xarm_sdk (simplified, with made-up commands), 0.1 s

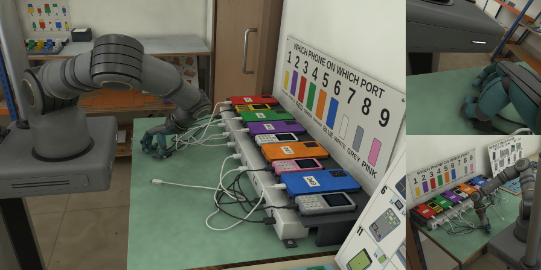R 275 56 -1, -28 -25 -93, -66 75 0, 10, tips 14 23 90, 15 55 91, 5 37 62. Base. Camera 297 -776 502, 14 88 -46, 99 -15 1
arm.set_servo_cartesian([274.7, 56.0, -0.7, 180.0, -22.1, -138.7])
arm.set_gripper_position(105)
arm.move_thumb(14.4, 23.5, 90.2)
arm.move_index(14.6, 55.2, 91.2)
arm.move_middle(5.1, 36.9, 62.2)
base.move(0.0, 0.0, 0.0)

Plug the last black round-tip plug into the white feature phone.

arm.set_servo_cartesian([271.5, 71.0, -1.0, 180.0, -22.1, -140.2])
arm.set_gripper_position(104)
arm.move_thumb(14.8, 22.8, 90.2)
arm.move_index(14.6, 55.0, 91.2)
arm.move_middle(5.1, 37.4, 61.8)
base.move(0.0, -0.1, 0.0)
